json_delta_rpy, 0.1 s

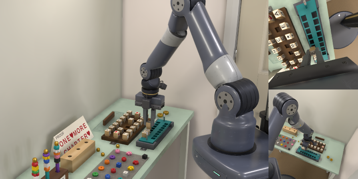R 178 -391 71, 0 0 -100, -67 75 0, 19. Base. Camera 940 1095 836, -40 -85 -35, -91 42 2

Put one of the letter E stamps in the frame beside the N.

{"arm": {"position": {"x": -0.5, "y": -0.1, "z": -5.6}, "grip": 0.00}}
